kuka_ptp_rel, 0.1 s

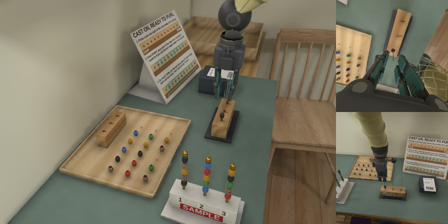R joints 153 10 0 121 -16 -33 -86, 627 -272 978, 1 0 -100, -100 -9 -1, 26. Torso joints 603. Base. Camera 454 513 1443, 35 -75 -57, -91 -42 0

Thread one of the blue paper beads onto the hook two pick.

PTP_REL {A1 1.13, A2 -0.07, A3 0.63, A4 -1.28, A5 0.38, A6 -2.52, A7 0.09}
